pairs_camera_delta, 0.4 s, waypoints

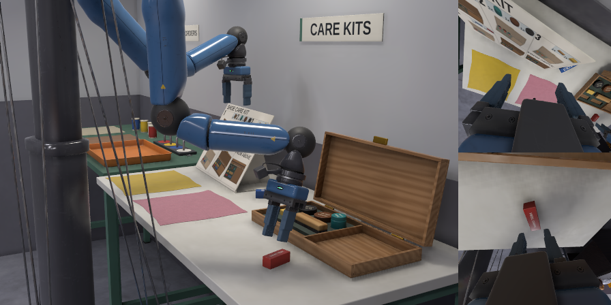R 110 192 1282, -26 97 -2, 65 16 -75, 38. L 27 -185 1948, 0 98 20, 67 15 -73, 94. Base. Camera 525, 0 -98 -20

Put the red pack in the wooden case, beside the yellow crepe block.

R: position x=+0 y=+4 z=+0 rotation rx=-0.2 ry=+0.4 rz=+0.0 | L: position x=+0 y=+0 z=+0 | base forward=+0 left=+0 turn_left=+0.0
